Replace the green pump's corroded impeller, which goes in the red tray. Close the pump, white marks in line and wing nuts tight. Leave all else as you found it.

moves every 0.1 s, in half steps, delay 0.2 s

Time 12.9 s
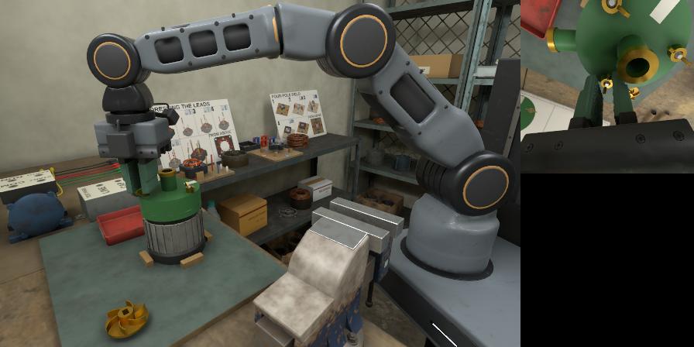C520 R449549362501600500599499511015e533495368

R494504499500384500500
R494504499500384500500
R496504498500400500500
R498496497500482500500
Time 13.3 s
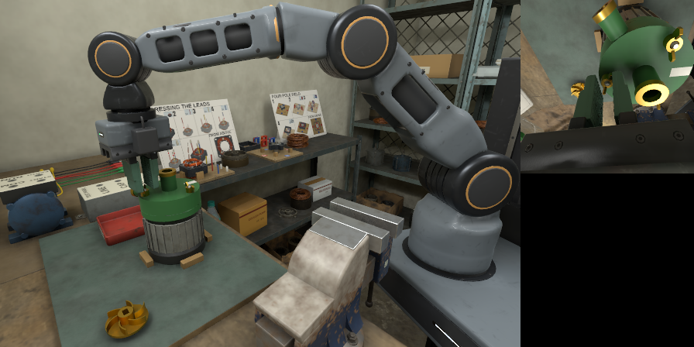C520 R449549363500600500564500577015e533495368

R499488496500568500500
R501488494500608500500
R501496494502616499500
R503500493502616499500
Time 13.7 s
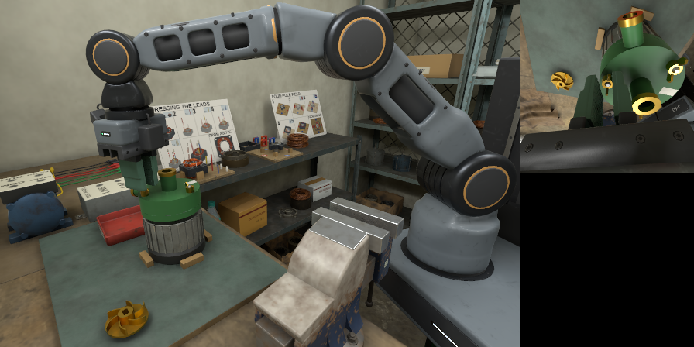C520 R448547363500600500560500580015e533494368

R503500493500616500500
R501502497500616500500
R499502498500616500500
R497502499499616498500
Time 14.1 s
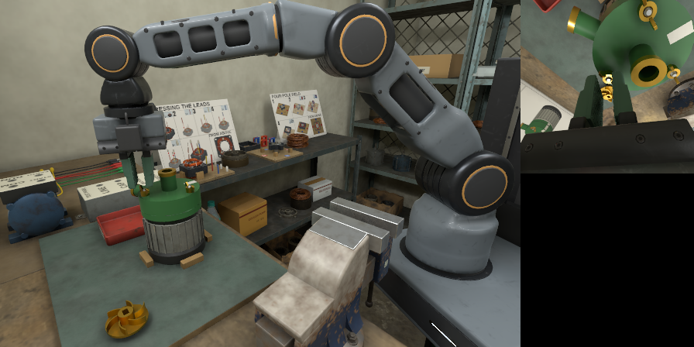C520 R449547363500600500600500504015e534494368

R499502498499616498500
R499502498500616500500
R499502496500616500500
R501502494500616500500
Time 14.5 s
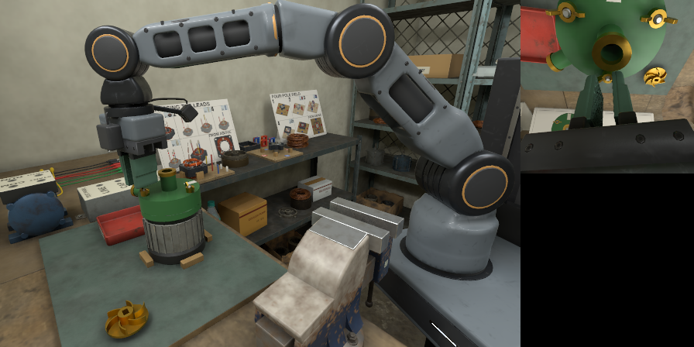C520 R448547363500600500566500425015e533494368

R501502497500616500500
R500506500500616500500
R500512500499598498500
R501512497500518500500
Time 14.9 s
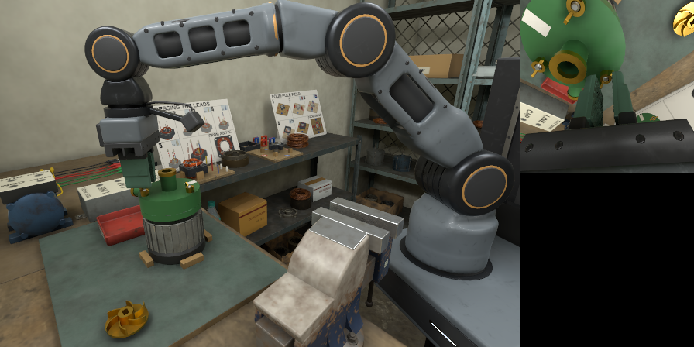C520 R448547363500600501494501400015e534494368

R499510496500430500500
R501504497500390500500
R499502496500384500500
R499502496501384502500
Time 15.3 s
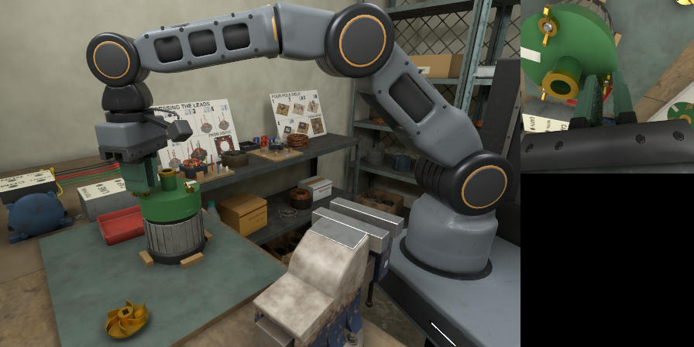C520 R449549363500600500480500402015e533494368

R501502497501384502500
R501502497500384500500
R499502498500384500500
R499502498500384500500
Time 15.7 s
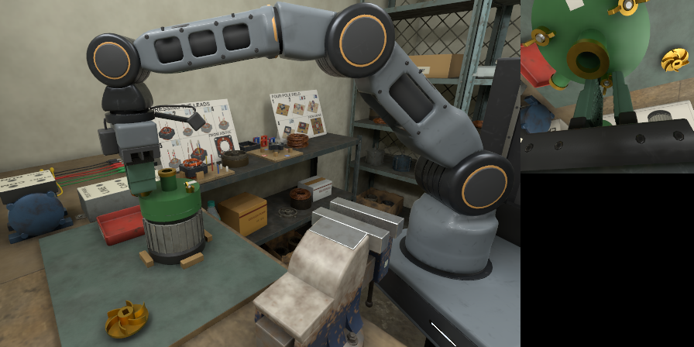C520 R449549363500600500563500422015e534494368

R497502499501384502500
R497502499501384502500
R496502501501384502500
R494502502500382500500
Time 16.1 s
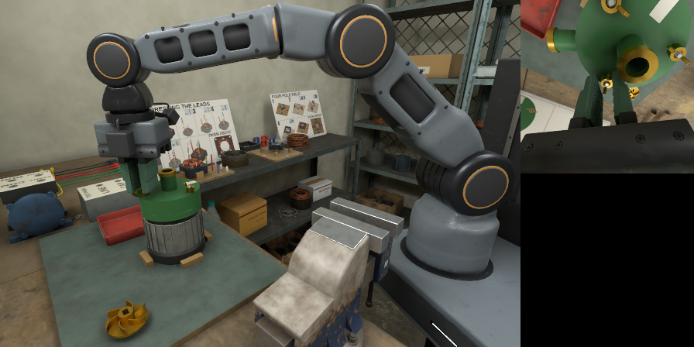C520 R449549363500600500600500499016e533494368

R494504499502382499500
R494506499502384499500
R497506495500392500500
R498504497500432500500
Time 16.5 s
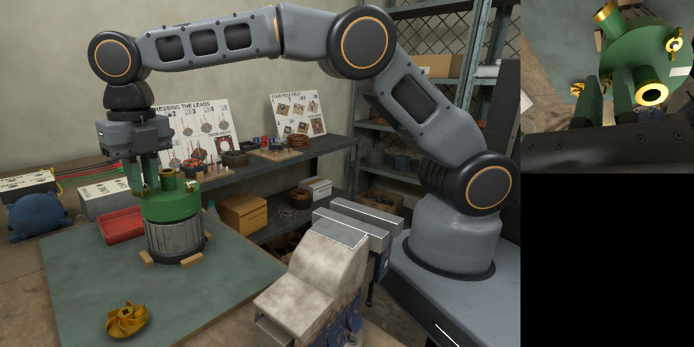C520 R449549363500600501555499583015e532495368

R499500496500476500500
hold
hold
hold
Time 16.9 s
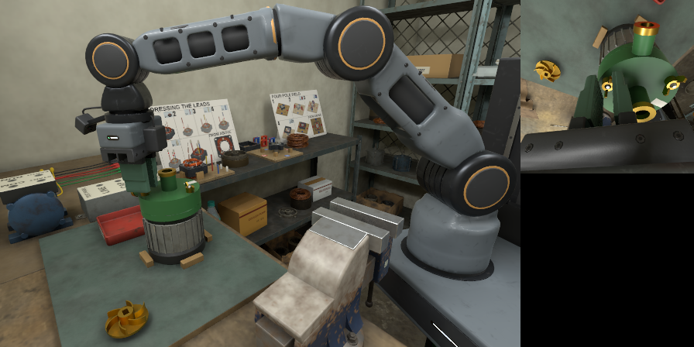C520 R448549363501600501517499599015e532495368

hold
R503502493
hold
hold
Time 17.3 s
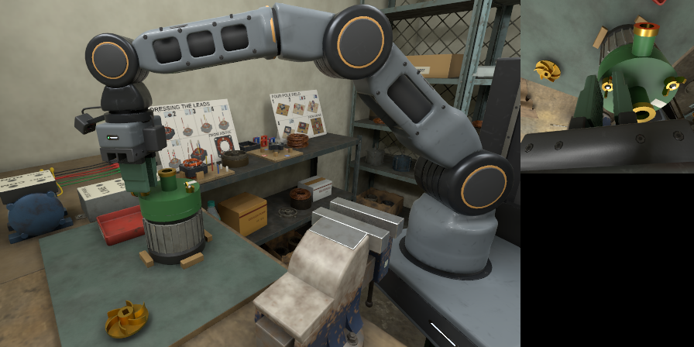C520 R448549363501600501517499599015e533494368

hold
R501492494500550500500
R501484494500598500500
R501488497500614500500
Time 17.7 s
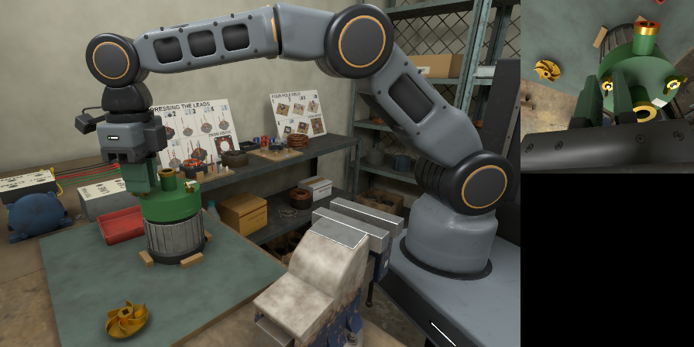C520 R449549363501600501522499598015e533494368

R499498498500616500500
R499502498500618500500
R499502498500616500500
R501502497500614500500
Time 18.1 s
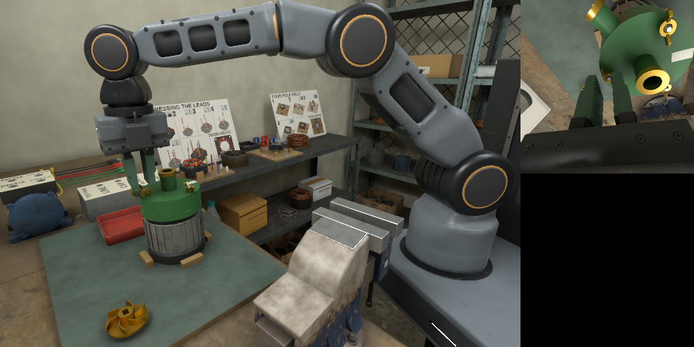C520 R449547362500600500589500546015e533494367

R501502497500614500500
R501502497500616500500
R500502500499616498500
R499500498499616498500
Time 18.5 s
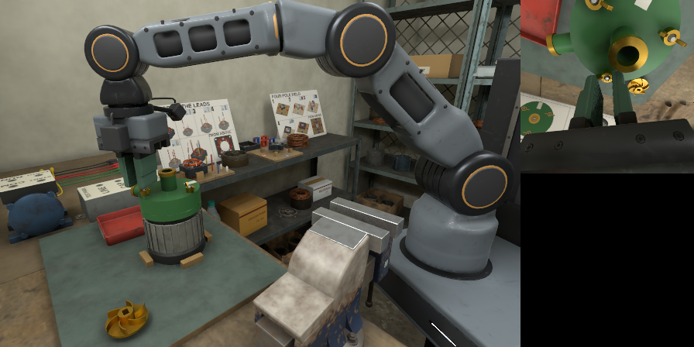C520 R449547362500600501592500461015e534494367

R501500497500616500500
R501502497500616500500
R501502497500616500500
R499508498500616500500
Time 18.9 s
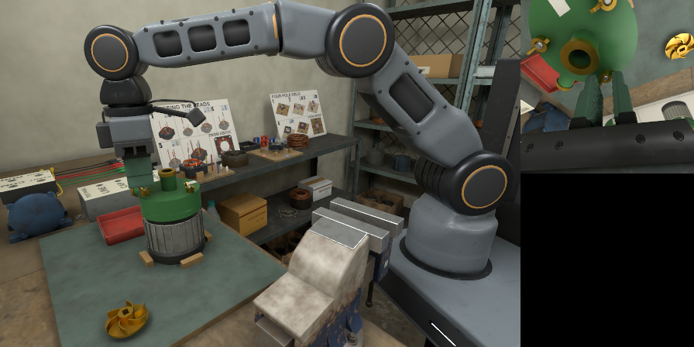C520 R449547362500600500528500404015e534494368

R501512497500600500500
R501512497500516500500
R501508497500430500500
R501504497500392500500
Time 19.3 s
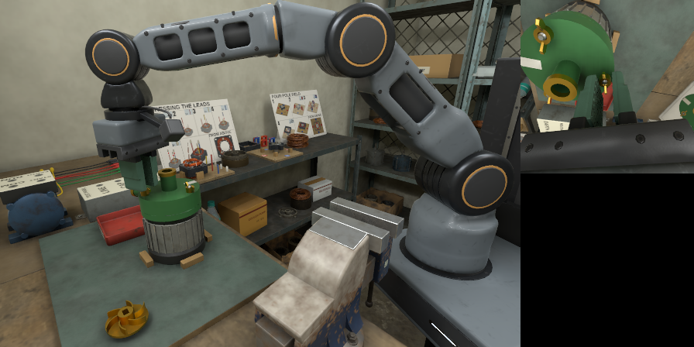C520 R449549363500600501462501408015e534494367

R501502497500384500500
R499502496500382500500
R499502496500384500500
R499502496500384500500
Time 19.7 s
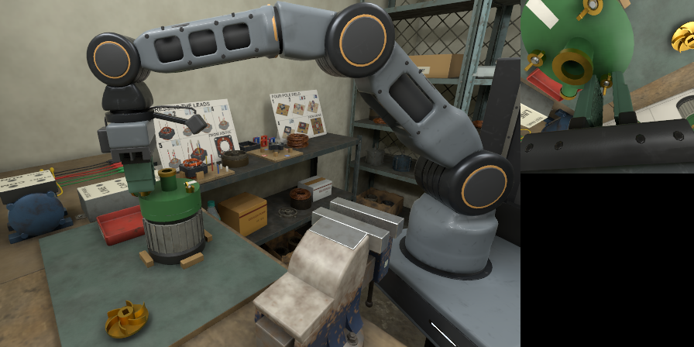C520 R449549363500600500534500406015e534494368

R501502497501384502500
R501500497501384502500
R499500498500384500500
R499500498500384500500
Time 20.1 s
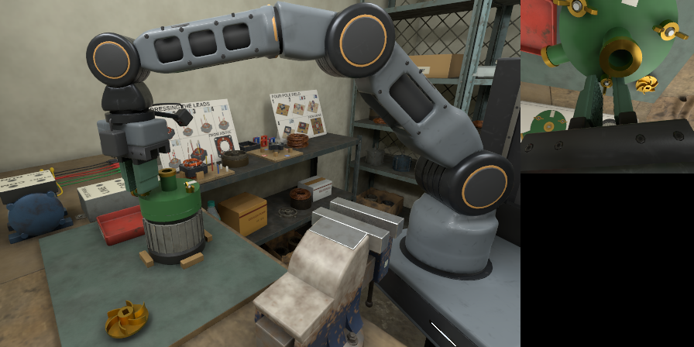C520 R449549362500600500594500467015e534494368

R497502499501384502500
R496504498501386502500
R494504499500384500500
R494504499500382500500
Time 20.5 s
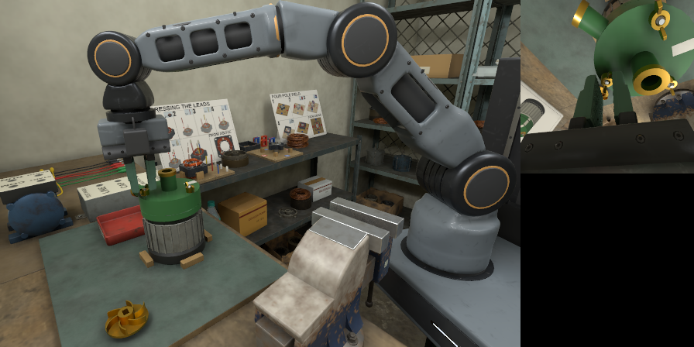C520 R449549363500600500585500552015e533494368

R494502499500398500500
R495498496500482500500
R497492495500570500500
R498492497500610500500
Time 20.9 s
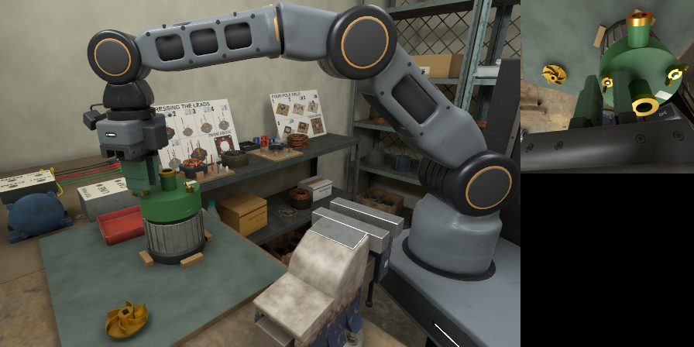C520 R449548363500600500528500596015e533495368

R499496498500616500500
R499500496500616500500
R501500494500616500500
R503500493499616498500
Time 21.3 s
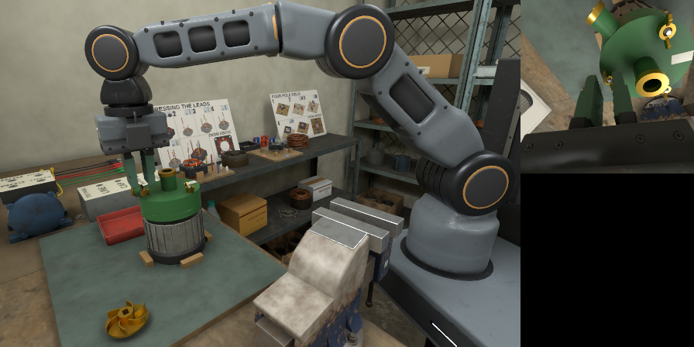C520 R448547363500600500589500546015e533495368

R504500495499616498500
R501502497502614499500
R497502499502616499500
R497502499500616500500
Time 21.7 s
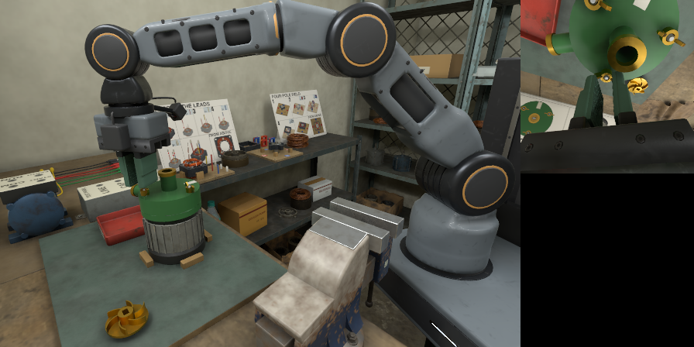C520 R449547362500600500592500461015e534494368

R499502498500616500500
R499502498499616498500
R499504496499616498500
R499508496500618500500
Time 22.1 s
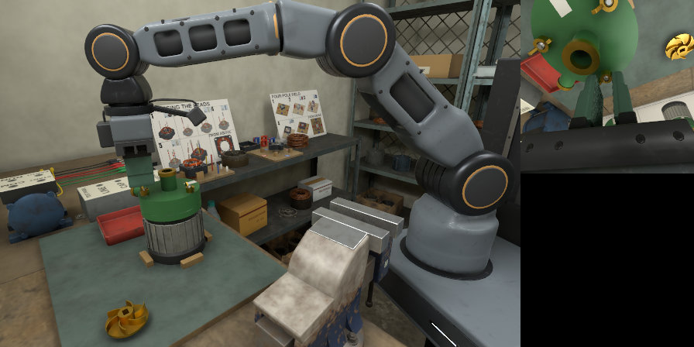C520 R449547363500600501528501404015e534494368

R501510494500608500500
R501508497500566500500
R499506498500522500500
hold
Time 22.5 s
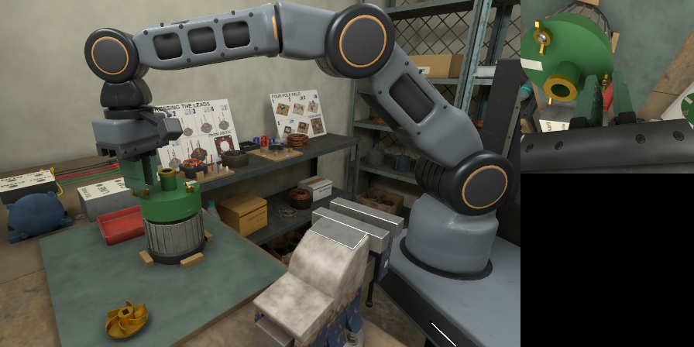C520 R449548362500600500447500415015e533494368

hold
R501500497
hold
R500500500
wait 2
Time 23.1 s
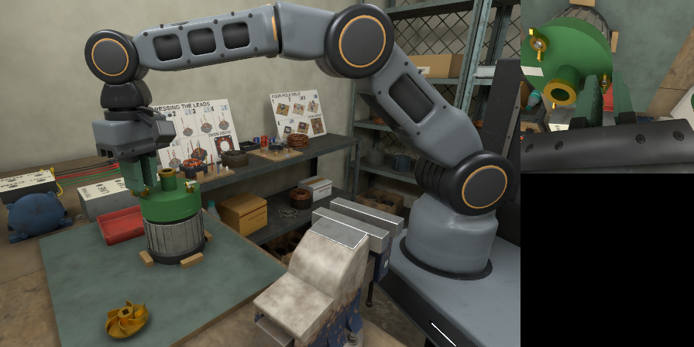C520 R448548363500600500446500416015e533494368

hold
R501504497500452500500
R501508497501402502500
R499506498501386502500
